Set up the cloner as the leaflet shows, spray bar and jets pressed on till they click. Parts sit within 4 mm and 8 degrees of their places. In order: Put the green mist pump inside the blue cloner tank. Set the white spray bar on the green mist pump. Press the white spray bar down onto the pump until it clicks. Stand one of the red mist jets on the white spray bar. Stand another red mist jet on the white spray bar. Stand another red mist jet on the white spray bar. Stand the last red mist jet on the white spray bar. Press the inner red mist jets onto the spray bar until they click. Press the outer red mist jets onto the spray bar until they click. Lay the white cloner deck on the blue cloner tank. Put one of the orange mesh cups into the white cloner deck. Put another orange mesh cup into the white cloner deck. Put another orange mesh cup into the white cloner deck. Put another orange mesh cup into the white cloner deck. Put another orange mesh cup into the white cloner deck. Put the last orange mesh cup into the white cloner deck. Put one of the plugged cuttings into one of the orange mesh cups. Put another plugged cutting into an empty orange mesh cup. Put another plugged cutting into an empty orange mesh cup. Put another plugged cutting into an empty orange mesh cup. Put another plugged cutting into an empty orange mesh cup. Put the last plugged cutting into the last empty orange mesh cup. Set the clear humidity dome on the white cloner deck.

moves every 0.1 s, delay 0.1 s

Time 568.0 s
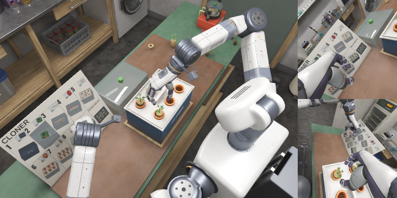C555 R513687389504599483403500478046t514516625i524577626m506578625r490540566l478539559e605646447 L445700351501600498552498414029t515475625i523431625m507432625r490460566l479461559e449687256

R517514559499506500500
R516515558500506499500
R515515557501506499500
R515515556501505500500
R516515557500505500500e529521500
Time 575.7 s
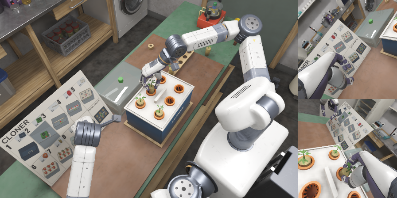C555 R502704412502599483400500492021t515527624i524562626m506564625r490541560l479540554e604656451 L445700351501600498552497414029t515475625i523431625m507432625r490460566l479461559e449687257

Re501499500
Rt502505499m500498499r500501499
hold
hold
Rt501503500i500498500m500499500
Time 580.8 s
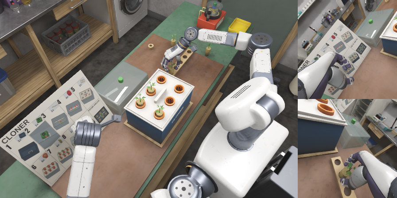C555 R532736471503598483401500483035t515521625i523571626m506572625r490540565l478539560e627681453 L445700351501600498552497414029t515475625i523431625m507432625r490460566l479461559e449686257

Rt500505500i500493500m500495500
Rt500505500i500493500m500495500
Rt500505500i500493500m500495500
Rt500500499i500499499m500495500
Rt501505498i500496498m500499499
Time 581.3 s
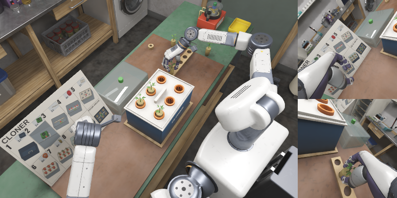C555 R532736471503598483401500483024t515525625i524563626m506565626r490540565l478539560e627681453 L445700351501600498552497414029t515475625i523431625m507432625r490460566l479461559e449686257

Rt501509498m500499499r500501498l501500497
Rt501508499m500500499r500500497
R500490500m500499499
R500473500i499496499m500498499r500500497l500500498e501487499
R500455500
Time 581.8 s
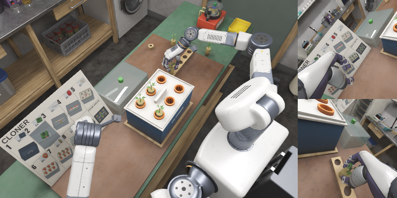C555 R532734471503598482401500483022t515527624i524562625m506565625r491540563l479539557e628679453 L445700351501600498552497414029t515475625i523431625m507432625r490460566l479461559e449686257

R499444500500499500500
R499440497500498500500r499501499l500501498
R498439492500497500500
R498444480500496499500r500501499e496479498
R496453465500495499500r500501499
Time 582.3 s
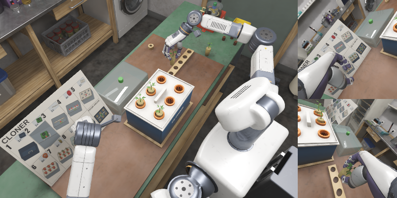C555 R531707469503598483402500481021t515527624i524562625m506565625r490541560l478540554e626670452 L445700351501600498552497414029t515475625i523431625m507432625r490460566l479461559e449687257

R495462453500495500500
R494471446500495500500
R493477443500494500500
R493483441499494500500e497488498
R493485440499494500500e495487498
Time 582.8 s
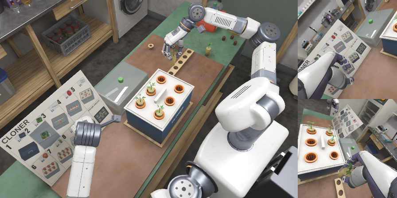C555 R529691445505599484404500472021t515527624i524562625m506565625r490541559l478540554e626664451 L445700351501600498552497414029t515475625i523431625m507432625r490460566l479461559e449686257

R493487439499495500500e492486498
R493488439500495500500e488487499
R493487439500495500500e485484498
R493489440499494500500e482483498
R493491440499494500500e479481497
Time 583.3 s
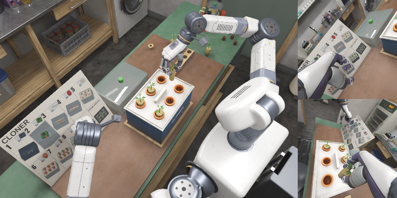C555 R525685416507599485407501464021t515527624i524562625m506565625r490541559l478540554e620656450 L445700351501600498552497414029t515475625i523431625m507432625r490460566l479461559e449687257

R494504450499495500500
R497525469
R499533487
R500522497
hold
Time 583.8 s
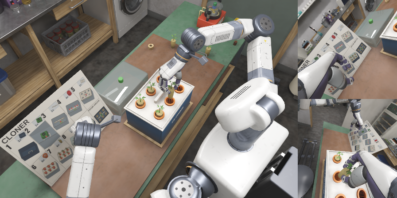C555 R523691398508598484409501459021t515527624i524562625m506565625r490541559l478540554e615655450 L445700351501600498552497414029t515475625i523431625m507432625r490460566l479461559e449687257

hold
hold
hold
R500510500
R500519498
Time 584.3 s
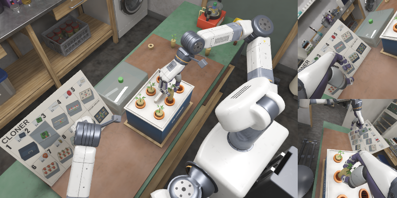C555 R523693398507598484409500459021t515527624i524562625m506565625r490541559l478540554e615656451 L445700351501600498552497414029t515475625i523431625m507432625r490460566l479461559e449686257

R500527498e500507502
R500527499e501507502
R501524500
R501518500
R500510500
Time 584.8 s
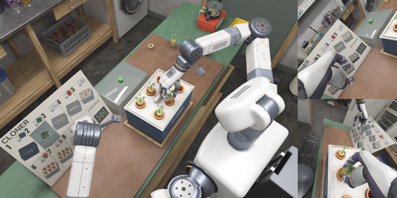C555 R523704398508598484409500459021t515527624i524562625m506565625r490541559l478540554e615660452 L445700351501600498552497414029t515475625i523431625m507432625r490460566l479461559e449687257

hold
hold
hold
R500500500
hold
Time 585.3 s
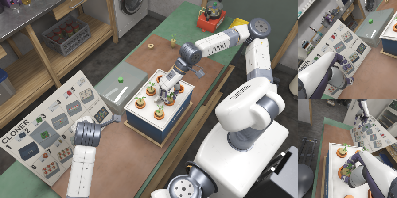C555 R523706398508598484409500459021t515527624i524562625m506564625r490541559l478540554e615660452 L445700351501600498552497414029t515475625i523431625m507432625r490460566l479461559e449687257

Rt500503500i500498500m500499500
Rt500501500i500499500m500499500
Rt500498500i500502500m500502500
Rt500496500i500504500m500505500
Rt500491499i500513499m500510500r500500501l500500501
Rt500490500i500514500m500515501r500499503l500499502
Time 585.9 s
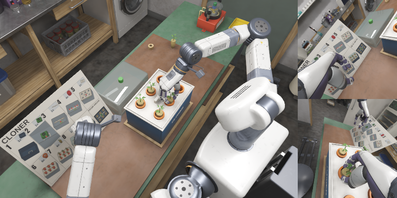C555 R523706398508598484409500459027t515524625i524565626m506566624r490541559l478540554e615660452 L445700351501600498552497414029t515475625i523431625m507432625r490460566l479461559e449687257

Rt500494500m500515501r500499505l501498503
Rl501499503
Rm499500500
Rm500496500r500500502l500500502
R500492500
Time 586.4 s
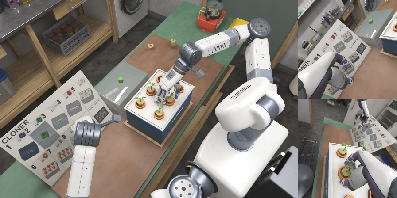C555 R523706398508598484409500459048t515516624i524578626m506581625r490540564l479539558e615660452 L445700351501600498552497414029t515475625i523431625m507432625r490460566l479461559e449687257

R500475500
R500458501m500499500
R500449503e501479493
R501458513500504500500e507485494
R504478533500509500500e518498497
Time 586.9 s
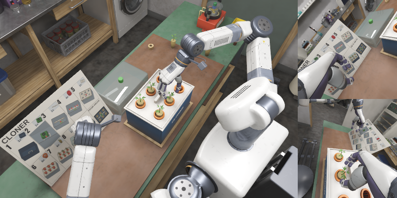C555 R523693398507598484409500459046t515516624i524578626m506578625r490540566l479539559e615656451 L445700351501600498552497414029t515475625i523431625m507432625r490460566l479461559e449687257

R506499551500514500500e526511500
R507511560500516500500
R507515559500517500500
R507515557500517500500
R506514557501516500500
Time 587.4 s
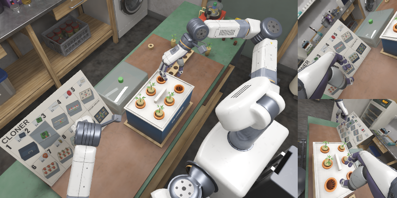C555 R526690420504598482402500479046t515516624i524578626m506577625r490540566l479539559e626659450 L445700351501600498552497414029t515475625i523431625m507432625r490460566l479461559e449686256

R507515557501516500500e516509497
R507515558501516500500
R507514558500517500500
R507514557500516500500
R506515557501516500500
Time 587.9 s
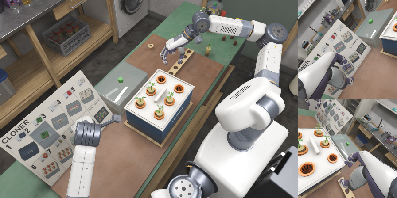C555 R529698451498598482400500510046t515516624i524578626m506577625r490540566l479539559e635666449 L445700351501600498552497414029t515475625i523431625m507432625r490460566l479461559e449687257

R506515557501516500500
R507515558501517500500e499503501
R507515557500517500500e498501501
R507514557501516500500
R506514557501516500500
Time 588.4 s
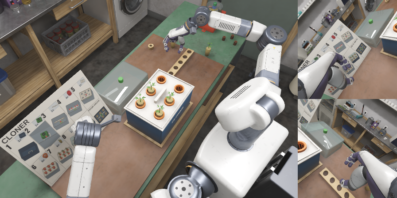C555 R533705479494598483407500536046t515516624i524578626m506577625r490540566l479539559e634668450 L445700351501600498552497414029t515475625i523431625m507432625r490460566l479461559e449686257

R506514557501516499500
R506514557500517500500
R506514557500517500500
R507515557501517500500e480502505
R506515557501516500500e474502506
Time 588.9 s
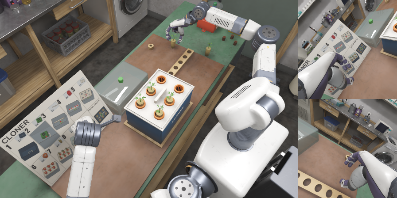C555 R536712504490598485419501558046t515516624i524578626m506577625r490540566l479539559e628670452 L445700351501600498552497414029t515475625i523431625m507432625r490460566l479461559e449687257

R506517554501515500500e471503506
R505522549501514500500
R504522537501511500500
R502514520
hold
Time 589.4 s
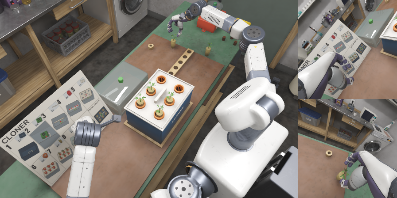C555 R539721529487598488435501576046t515516624i524578626m506577625r490540566l479539559e615673454 L445700351501600498552497414029t515475625i523431625m507432625r490460566l479461559e449687257

hold
R499499499
R499502500
R499517500
R499534499
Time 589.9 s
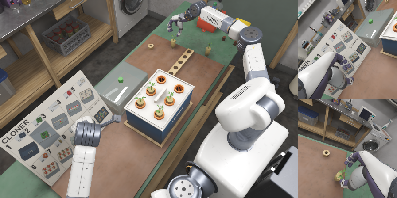C555 R539722530487599489436500577046t515516624i524578626m506577625r490540566l479539559e614674455 L445700351501600498552497414029t515475625i523431625m507432625r490460566l479461559e449687257

R500539498
R500532499
R500518500
hold
hold
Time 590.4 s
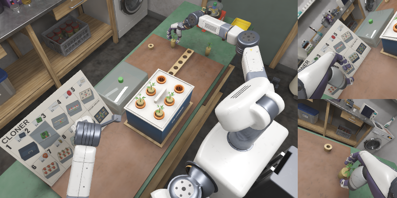C555 R538736530487598489436500577046t515516624i524578626m506577625r490540566l479539559e614680455 L445700351501600498552497414029t515475625i523431625m507432625r490460566l479461559e449687257

hold
hold
R500500500
Rt500505500i500494500m500495500
hold
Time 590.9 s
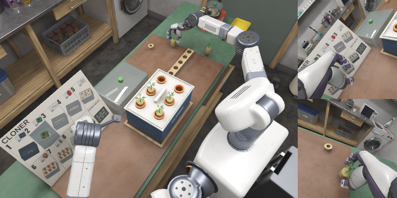C555 R538736530487599489436500577046t515516624i524578626m506577625r490540566l479539559e614680455 L445700351501600498552497414029t515475625i523431625m507432625r490460566l479461559e449687257

Rt500505500i500494500m500495500
Rt500504500i500494500m500495500
Rt500504500i500494500m500495500
Rt500504500i499494500m500495500
Rt500505500i499494500m500495500
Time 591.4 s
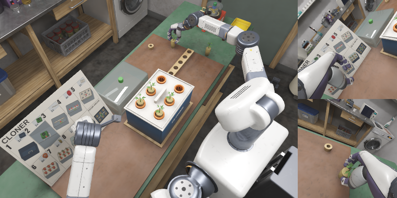C555 R538736530487599489436500577029t515524625i524567626m506568625r490540566l479539559e614680455 L445700351501600498552497414029t515475625i523431625m507432625r490460566l479461559e449687257

Rt500505500i500494500m500495500
Rt500500499i500499500m500495500
Rt500505499i500497499m500499499
Rt501508498m500499499r500500497l500501498
Rl501500497
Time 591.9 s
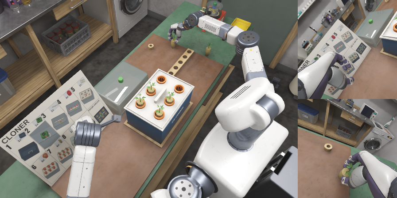C555 R538736530487599489436500577024t515525624i524563626m506565625r490540566l479539559e614680455 L445700351501600498552497414029t515475625i523431625m507432625r490460566l479461559e449687257

R499494497i499496499m500498499r500500497l501501497
R498479492m500497499r500500497l501501498e506485499
R496466482500499500500l500501498
R492463466500498500500
R489468452500496500500r500501498l500501499
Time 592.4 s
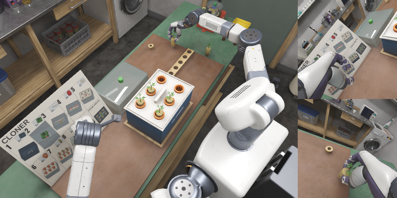C555 R537728526487599489435500576022t515527624i524563626m506565625r490540561l479540555e619673454 L445700351501600498552497414029t515475625i523431625m507432625r490460566l479461559e449687257

R488472446500496500500
R488474446499496500500
R487475445499496500500e516486494
R487474445499495500500
R487474445499495500500
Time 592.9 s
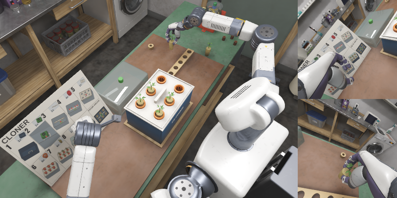C555 R531715500487598488431500572021t515527624i524563626m506564625r490541559l479541554e629666451 L445700351501600498552497414029t515475625i523431625m507432625r490460566l479461559e449686257

R488474446499496500500
R487474446500496499500
R487474446500496499500e499484496
R487474445499495500500e497483496
R487474445499495500500
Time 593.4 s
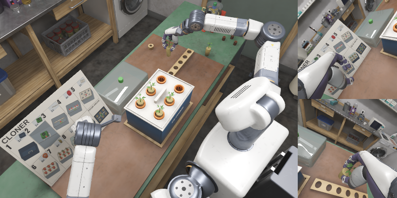C555 R525702474489599488426500567021t515527624i524563626m506564625r490541559l479541554e630660449 L445700351501600498552497414029t515475625i523431625m507432625r490460566l479461559e449687257

R487475445499496500500
R487474445500496500500
R487475446500496500500e487479496
R487474446500495500500e484476495
R487476445499495500500e482476494
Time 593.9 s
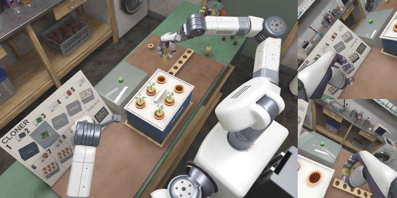C555 R519689447489599487421500562021t515527624i524563626m506564625r490541559l479541554e625651447 L445700351501600498552497414029t515475625i523431625m507432625r490460566l479461559e449686257

R489487451499496500500
R493514468
R496529485
R499524496499499500500
R500510500
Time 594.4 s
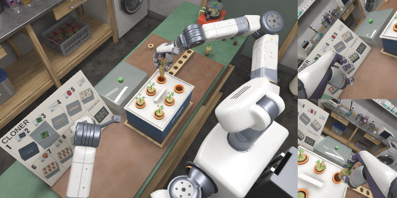C555 R514691430490599486419500558021t515527624i524562626m506564625r490541559l479541554e620649447 L445700351501600498552497414029t515475625i523431625m507432625r490460566l479461559e449687257

hold
hold
R499509499
R499519499
R500527499e498506503
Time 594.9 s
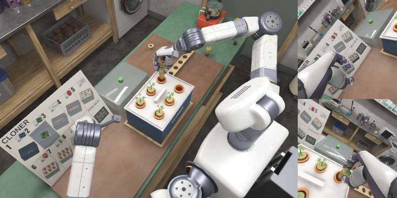C555 R514695430490598485418500558021t515527624i524562626m506564625r490541559l479541554e619650448 L445700351501600498552497414029t515475625i523431625m507432625r490460566l479461559e449687257

R500528500e498507503
R500525500e498505502
R500519500e498506502
R500510499
hold
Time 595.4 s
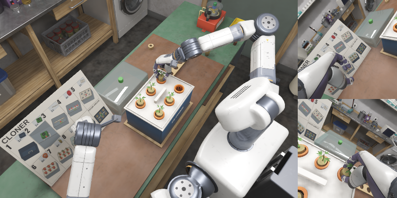C555 R514706430490598485418500558021t515527624i524562626m506564625r490541559l479541554e619653449 L445700351501600498552497414029t515475625i523431625m507432625r490460566l479461559e449687257

hold
hold
R500501501
hold
hold
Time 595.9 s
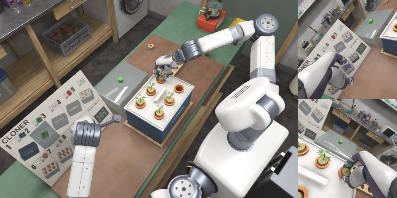C555 R514706429490598486418500558020t515527624i524562626m506563624r490541559l479541554e619653449 L445700351501600498552497414029t515475625i523431625m507432625r490460566l479461559e449687257

Rt500504500i500497499
Rt500501500i500499500m500499500
Rt500499500i500502500m500501500
Rt500497500i500504500m500504500
Rt500495500i500507500m500506500
Rt500487500i500514500m500515501r500500502l500500502
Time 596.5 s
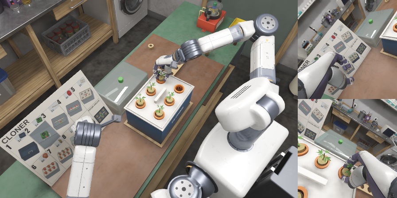C555 R514706430490598485418500558023t515526624i524564626m506564624r490541559l479541554e619653449 L445700351501600498552497414029t515475625i523431625m507432625r490460566l479461559e449687257

Rt500491500i500511500m500517501r500500503
Rt500496500m500517502r500500504
Rm500509501r500500502l500500502
Rm500498500r500500502
R500495500m500495500r499500502l500500502
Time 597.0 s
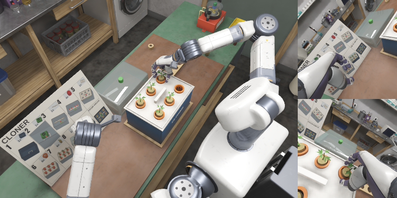C555 R514707430490598485418500558049t515516624i524577626m506583625r490541563l478541557e619653449 L445700351501600498552497414029t515475625i523431625m507432625r490460566l479461559e449687257

R500479500m500495500
R500461501r500499501l500499501
R503450503r500499501
R508453509
R521475523500498500500l501499501e525504496
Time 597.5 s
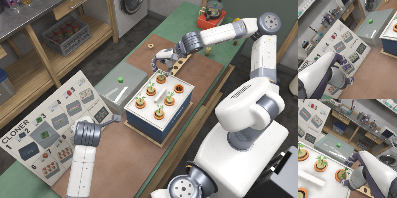C555 R515692430490598486418500558046t515516624i524577626m506577625r490540566l478540559e621649447 L445700351501600498552497414029t515475625i523431625m507432625r490460566l479461559e449687257

R533499537500497500500e538519498
R540515545500496500500
R541518546500496500500
R540519545500496500500
R538519544500496500500
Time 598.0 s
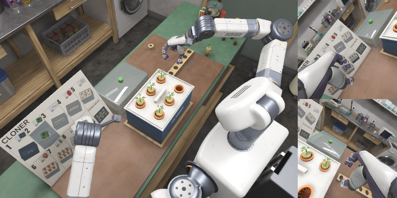C555 R531693449491598485415500553046t515516624i524577626m506577625r490540566l479539559e640662446 L445700351501600498552497414029t515475625i523431625m507432625r490460566l479461559e449687257

R539519545501496499500
R539519544501496499500
R540519544500496500500
R539519544500496500500
R539518545500496500500
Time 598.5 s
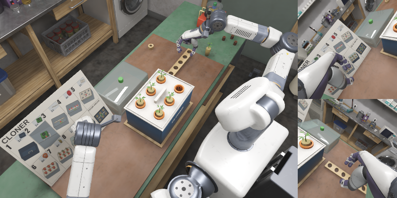C555 R551702470492598484412500548046t515516624i524577626m506577625r490540566l479539559e653674441 L445700351501600498552497414029t515475625i523431625m507432625r490460566l479461559e449687257

R539518545501496500500
R540519545501496500500
R540519545501496499500
R540519545500496499500e500501499
R539519544500496500500e497497501
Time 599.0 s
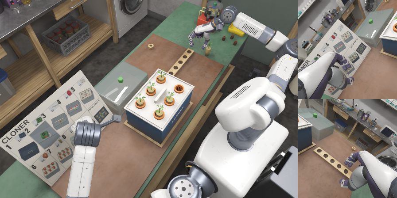C555 R570711492493598484409500542046t515516624i524577626m506577625r490540566l479539559e657678439 L445700351501600498552497414029t515475625i523431625m507432625r490460566l479461559e449687257

R539519544500496500500
R538520544501496500500
R535525540
R529526533501498500500
R518519520
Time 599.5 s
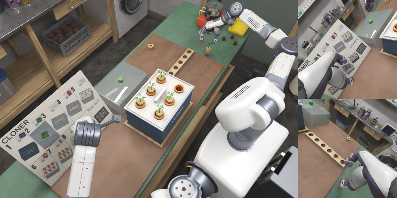C555 R588722512493598483407500536046t515516624i524577626m506577625r490540566l479539559e652677442 L445700351501600498552497414029t515475625i523431625m507432625r490460566l479461559e449687257

hold
hold
hold
hold
hold
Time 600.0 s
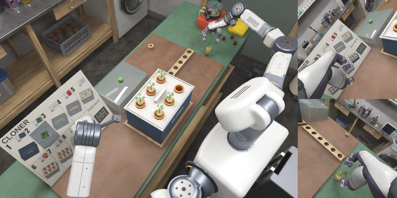C555 R591725515494598484406500535046t515516624i524577626m506577625r490540566l479539559e650678443 L445700351501600498552497414029t515475625i523431625m507432625r490460566l479461559e449687257

R500519500
R500536499500499500500
R500542498
R499531499500500500500
R500517500
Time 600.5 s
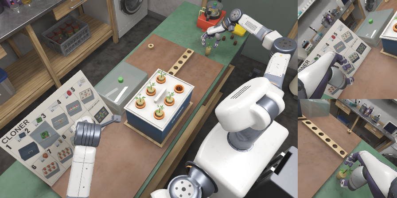C555 R591735515494598484406500535046t515516624i524577626m506577625r490540566l479539559e650680443 L445700351501600498552497414029t515475625i523431625m507432625r490460566l479461559e449687257

R500506500
hold
hold
R500500500
hold
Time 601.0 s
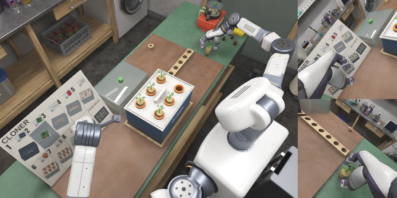C555 R591740515494598484406500535046t515516624i524577626m506577625r490540566l479539559e650681444 L445700351501600498552497414029t515475625i523431625m507432625r490460566l479461559e449687257

Rt500505500i500494500m500495500
hold
Rt500505500i500494500m500495500
Rt500504500i500494500m500495500
Rt500504500i500494500m500495500
